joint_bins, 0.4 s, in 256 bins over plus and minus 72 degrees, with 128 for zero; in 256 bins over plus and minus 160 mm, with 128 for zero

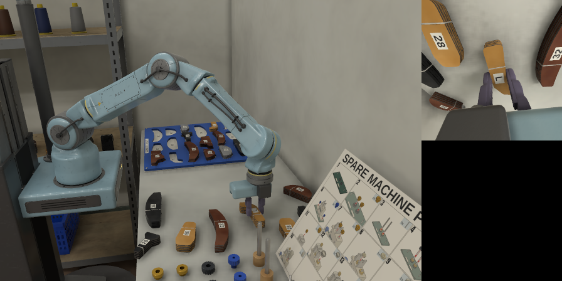R joints 23 57 -21 72 3 65 21, 592 -350 827, 0 0 -100, -100 -8 0, 23. Torso joints 469. Base. Camera 350 -1164 1367, 13 92 -37, 99 -15 -3

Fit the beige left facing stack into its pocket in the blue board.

125 113 136 150 122 117 106 53 128 128 128 128
